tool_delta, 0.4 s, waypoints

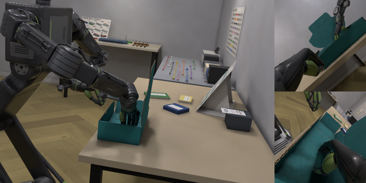R 1 516 1266, 0 100 0, 12 0 99, 56, tips 15 10 124, 21 81 125, 4 82 125, -12 83 122, -28 85 109. L -129 481 1508, 65 74 -17, -69 67 29, 0, tips 15 -41 124, 21 -51 126, 5 -49 125, -13 -51 122, -28 -53 109. Base. Camera 1293, 3 26 97, 99 -11 0

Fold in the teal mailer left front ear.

R502498510501501500501t499502500i499505500m500501500r500499500l500500500 L507490539509498498500t500498499i500502499m500501500r500499500l500499500 B500500500
